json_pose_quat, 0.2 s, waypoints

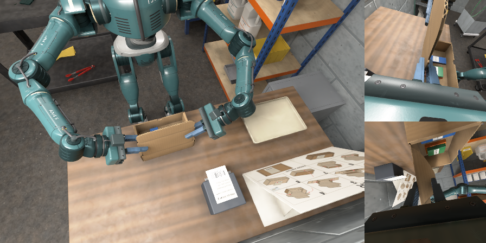R 591 -92 1007, -2 85 -52, -100 -2 0, 29. L 596 69 1003, 1 -85 -53, -100 -1 -1, 7. Base. Camera 841 -37 1623, -43 14 -89, 27 96 2
{"right": {"position": [0.591, -0.092, 1.007], "rotation": [0.342, -0.623, 0.611, 0.348], "gripper": 0.029}, "left": {"position": [0.596, 0.069, 1.003], "rotation": [0.339, 0.621, -0.615, 0.347], "gripper": 0.007}, "base": [0.000, 0.000, 0.000]}

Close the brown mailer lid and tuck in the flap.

{"right": {"position": [0.597, -0.084, 1.007], "rotation": [0.344, -0.620, 0.614, 0.347], "gripper": 0.010}, "left": {"position": [0.595, 0.067, 1.003], "gripper": 0.006}}
